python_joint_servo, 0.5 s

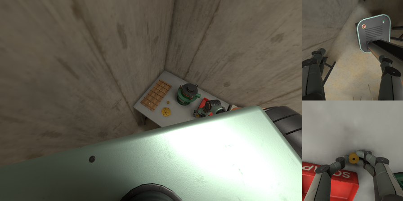R joints -20 36 80 38 -62 -65, 272 -474 18, 0 0 -100, 53 85 0, 13, tips 0 -15 144, 12 15 146, -12 15 146. L joints -58 10 116 6 -58 80, 69 275 54, 0 0 -100, -27 -96 0, 126, tips 0 75 146, 12 -74 147, -12 -74 147. Torso joints 907. Base. Camera 110 -15 867, 42 -10 -90, -23 -97 0
right.servo_j([-0.352, 0.623, 1.402, 0.665, -1.087, -1.126])
right.gripper.move(0.013)
right.move_thumb(0.000, -0.015, 0.144)
right.move_index(0.012, 0.015, 0.146)
right.move_middle(-0.012, 0.015, 0.146)
left.servo_j([-1.006, 0.177, 2.016, 0.110, -1.005, 1.389])
left.gripper.move(0.126)
left.move_thumb(0.000, 0.075, 0.146)
left.move_index(0.012, -0.074, 0.147)
left.move_middle(-0.012, -0.074, 0.147)
torso.move(0.907)
base.move(0.000, 0.000, 0.000)

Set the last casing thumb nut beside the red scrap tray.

right.servo_j([-0.353, 0.625, 1.402, 0.667, -1.086, -1.127])
right.gripper.move(0.021)
right.move_thumb(0.000, -0.020, 0.145)
right.move_index(0.012, 0.020, 0.146)
right.move_middle(-0.012, 0.020, 0.146)
left.move_thumb(0.000, 0.075, 0.145)
